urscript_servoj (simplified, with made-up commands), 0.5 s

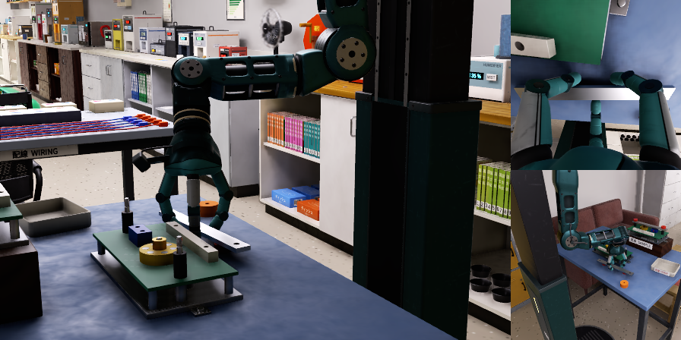R joints 16 -13 102 40 -86 92, 311 5 864, -1 0 -100, -35 -94 0, 53, tips 0 -35 152, 30 17 152, -31 18 152. Torso joints 843. Base. Camera 681 1061 1202, -40 -89 -21, -91 41 -1
servoj([0.2857, -0.2305, 1.7735, 0.6953, -1.5094, 1.6100])
rq_move(163)
set_thumb([0.000, -0.035, 0.152])
set_index([0.030, 0.017, 0.152])
set_middle([-0.031, 0.018, 0.152])
set_torso([0.843])
set_base([0.000, 0.000, 0.0000])

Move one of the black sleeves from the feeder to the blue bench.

servoj([0.2368, -0.1972, 1.9806, 0.6806, -1.6124, 1.8612])
rq_move(174)
set_thumb([0.000, -0.030, 0.152])
set_index([0.025, 0.015, 0.152])
set_middle([-0.026, 0.015, 0.152])
set_base([0.000, 0.000, 0.0003])
